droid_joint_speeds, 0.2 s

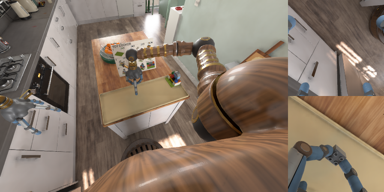R joints 46 83 -103 108 -101 80 -10, 638 -186 95, 0 0 -100, -28 -96 0, 24, tips 0 -22 178, 122 0 174, 0 23 179, -118 0 176. L joints 75 106 -113 110 98 -64 120, 579 503 162, 0 0 -100, 0 -100 0, 195, tips 0 110 179, 110 0 179, 0 -110 179, -110 0 179. Torso joints 441. Camera 100 -27 771, 48 -22 -85, -42 -91 0

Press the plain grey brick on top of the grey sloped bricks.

[0.48, 0.12, -0.02, 0.18, 0.07, -0.07, -0.44, 0.95, 0.000, 0.000, 0.000, -0.011, 0.000, 0.005, 0.000, 0.000, 0.000, 0.000, 0.000, 0.000, 0.00, 0.00, 0.00, 0.00, 0.00, 0.00, 0.00, 0.00, 0.000, 0.000, 0.000, 0.000, 0.000, 0.000, 0.000, 0.000, 0.000, 0.000, 0.000, 0.000, 0.000]
